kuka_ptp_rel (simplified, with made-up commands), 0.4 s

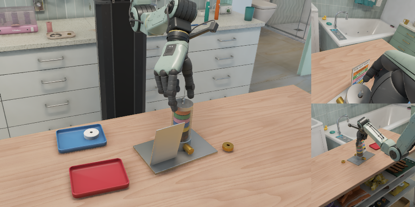R joints -5 24 89 -21 -79 59, 753 13 1018, 23 20 -95, 64 -77 -1, 48, tips 19 10 148, 19 102 150, 8 53 90, -14 48 79. Torso joints 769. Camera 1489 -292 1438, -84 26 -48, 28 96 3

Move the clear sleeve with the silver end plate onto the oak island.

PTP_REL {A1 0.00, A2 -0.54, A3 -1.97, A4 -0.19, A5 2.34, A6 0.94}
